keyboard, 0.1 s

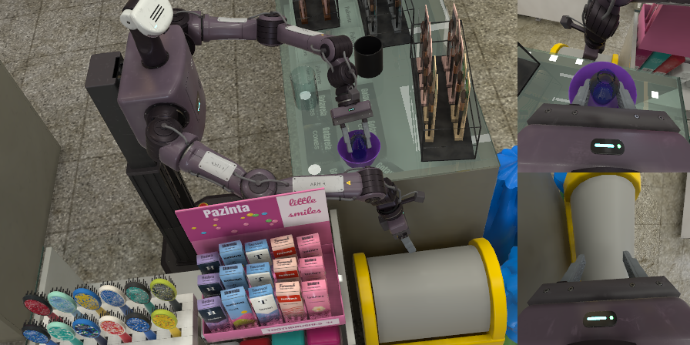R 158 1610 887, 34 92 -21, 8 -25 -97, 70. L 45 1425 1095, 13 64 -76, -99 0 -17, 44. Camera 2503, -14 80 58, 99 17 0

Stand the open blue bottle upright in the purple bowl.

L> z10
